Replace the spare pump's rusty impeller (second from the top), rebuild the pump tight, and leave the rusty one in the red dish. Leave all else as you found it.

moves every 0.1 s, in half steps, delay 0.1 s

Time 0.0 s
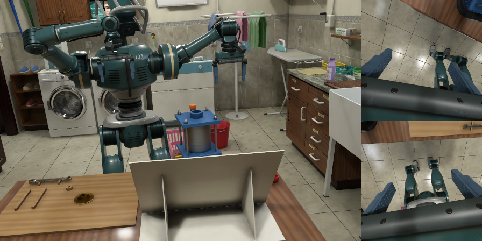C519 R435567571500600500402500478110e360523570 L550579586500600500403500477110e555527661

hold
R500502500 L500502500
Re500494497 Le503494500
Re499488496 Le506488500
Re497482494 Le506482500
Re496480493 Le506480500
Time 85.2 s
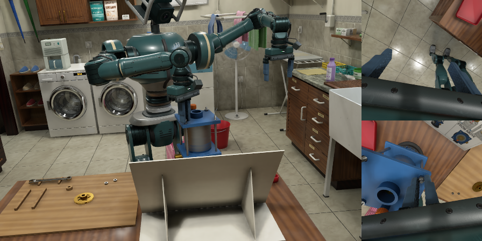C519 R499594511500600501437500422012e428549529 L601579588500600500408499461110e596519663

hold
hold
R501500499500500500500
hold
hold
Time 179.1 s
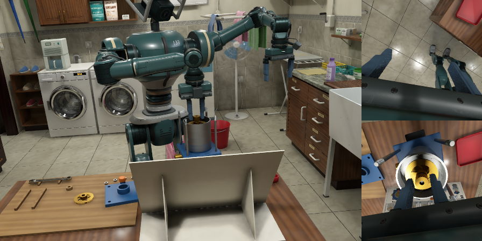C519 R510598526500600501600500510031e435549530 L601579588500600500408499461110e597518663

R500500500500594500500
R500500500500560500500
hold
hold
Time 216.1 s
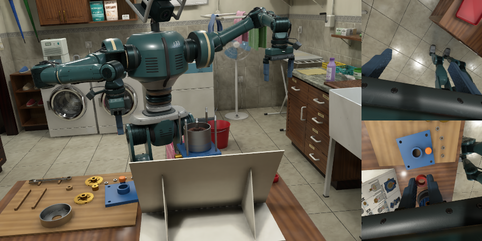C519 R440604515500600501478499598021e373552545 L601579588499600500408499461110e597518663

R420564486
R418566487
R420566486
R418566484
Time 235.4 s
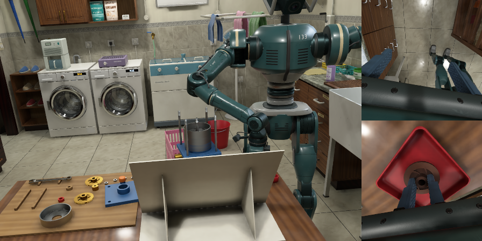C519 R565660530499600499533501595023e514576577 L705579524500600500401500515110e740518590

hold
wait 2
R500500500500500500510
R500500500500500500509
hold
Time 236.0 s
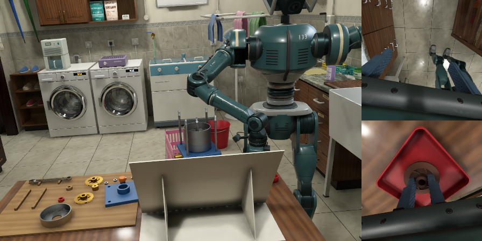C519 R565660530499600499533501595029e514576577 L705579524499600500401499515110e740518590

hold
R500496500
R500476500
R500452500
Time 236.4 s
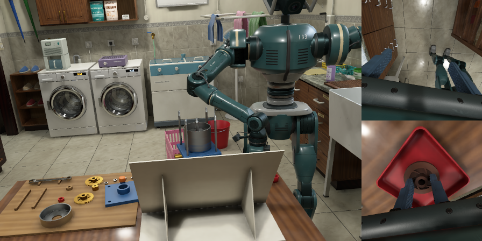C519 R565660530499600500533501595032e514576577 L705579524499600500401499515110e740518590

R499428501
R499408501
R499400501
R500396500
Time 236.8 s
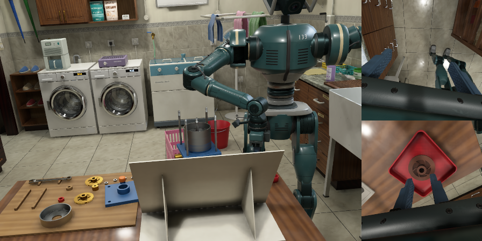C519 R565642530500600499533501594032e511569577 L705579524499600500401499515110e740518590

R499398501
R500396500
R500398503
R497398503
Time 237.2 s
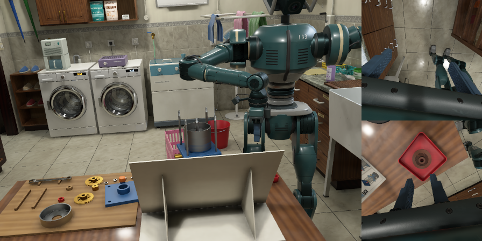C519 R565620530500600499533501594032e508559578 L705579524500600500401499515110e740518590

R486400505500498500500e486448508
R473402509
R460406513
R452414516
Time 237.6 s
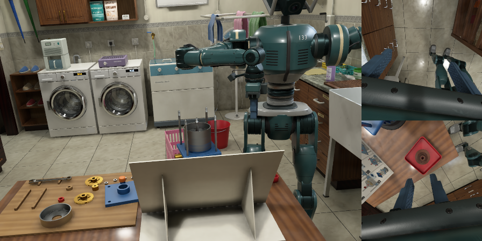C519 R561598532500600499532501595032e505549580 L705579524499600500401499515110e740519590

R435432521
R420450527
R409470529
R403484532
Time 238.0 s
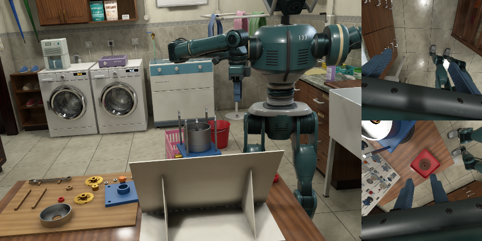C519 R546584537501600499532501595032e497544589 L705579524499600500401499515110e740519590

R400492532501500501500
R400496532
R400498532e473502570
R400496532e476500573
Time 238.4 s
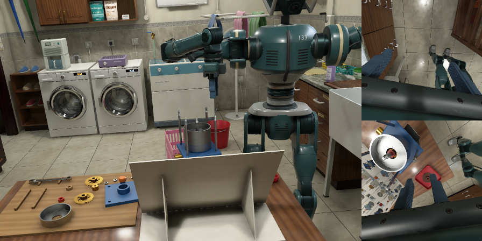C519 R525582544500600500532500595032e489545605 L705579524499600500401499515110e740519590

R403496532
R403496532
R405496531
R413496528
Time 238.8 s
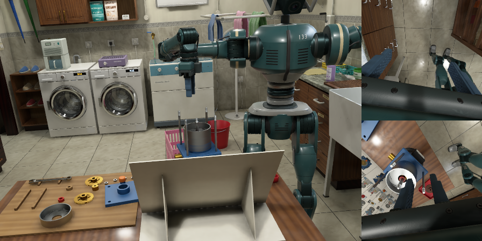C519 R503581551500600500532500595032e485546620 L705579524499600500401499515110e740518590

R435498521
R457498513
R479498507
hold
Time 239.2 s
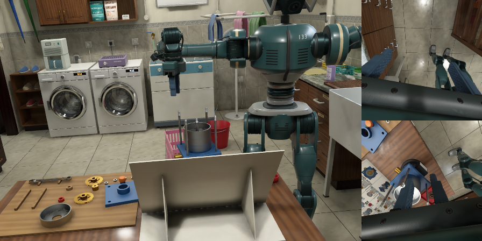C519 R491581555500600500532500595032e484547627 L705579524499600500401499515110e740518590

R500500500
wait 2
B500498501
B499494503
B498490505
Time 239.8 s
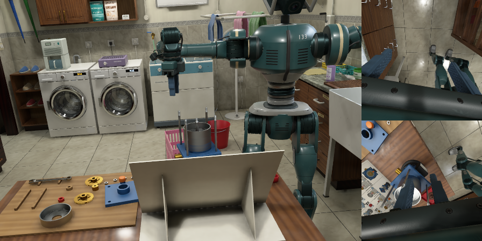C519 R490581555500600500532500595032e483547627 L705579524499600500401499515110e740518590

B497486508
B496482510
B496478512
B496475513
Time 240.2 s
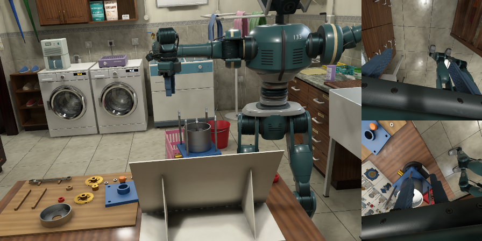C519 R486581554500600500530500595032e478547626 L701579529499600500401499512110e735518595

B495472515
B494470516
B494467518
B494465519
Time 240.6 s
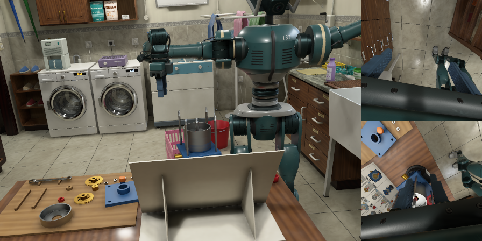C519 R478581552500600500525500597032e467547624 L694579537499600500400499507110e726518604

B494464520
B494463520
B493462520
B493461520
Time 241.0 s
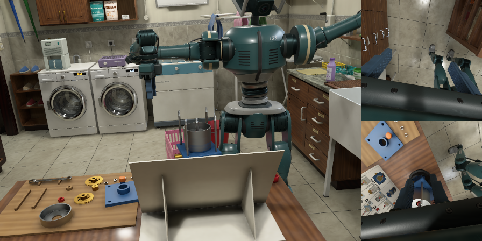C519 R468581549500600500519500598032e453547619 L685579546499600500400499501110e712518615

B493462520
B494463520
B494465520
B494466519
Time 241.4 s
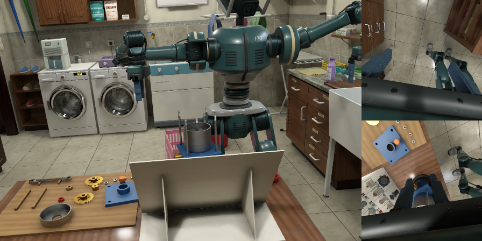C519 R457581545500600500513500599032e438547614 L674579556500600500400499495110e697518626

B494468517
B494470515
B495473514
B496477513
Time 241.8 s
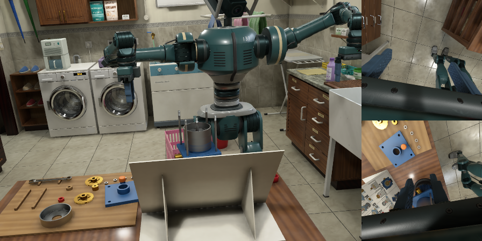C519 R449581541500600500508500600032e426547609 L664579563500600500400500490110e684518635

B497480511
B497483509
B497487507
B498492505
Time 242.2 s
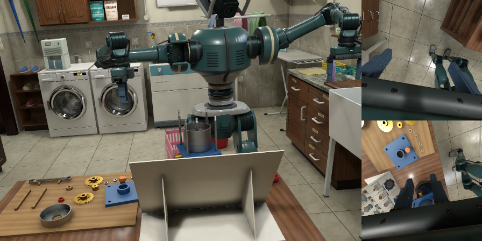C519 R444581538500600500505500600032e418547605 L659579567500600500401500487110e675518640

B499496503
B500498501
B500496501
B499492504
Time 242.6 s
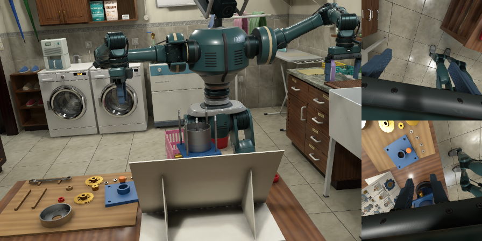C519 R443581538500600500504500600032e416547604 L658579568499600500401499486110e673518642

B499488507
B499484508
B498480510
B497476512
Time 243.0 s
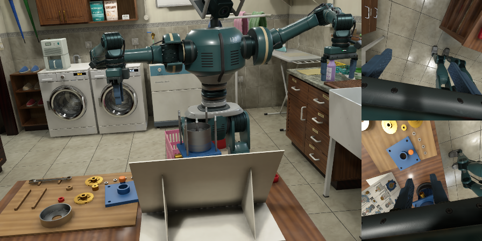C519 R440581535500600500502500600032e412547602 L654579570499600500401499484110e668518643

B498474514
B498471515
B497468516
B497466517
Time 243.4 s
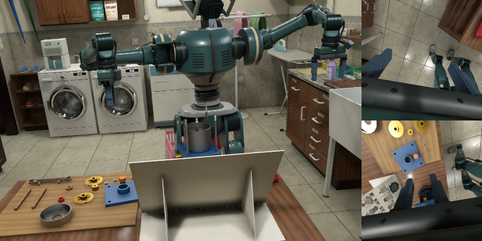C519 R433581530500600500498500600032e403547596 L645579574499600500402499480110e657518648

B497465519
B497464520
B497463519
B497462519
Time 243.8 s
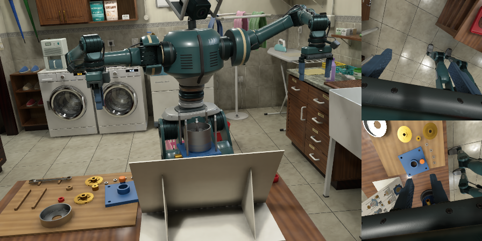C519 R424581523500600500492500600032e391547587 L634579579500600500403499474110e642518654

B497461520
B497462520
B497463519
B497465518
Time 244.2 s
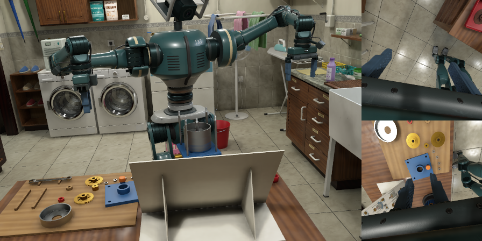C519 R415581515500600500486500599032e379547577 L621579584500600500405500469110e625518658

B497467517
B498469517
B498471516
B498474514
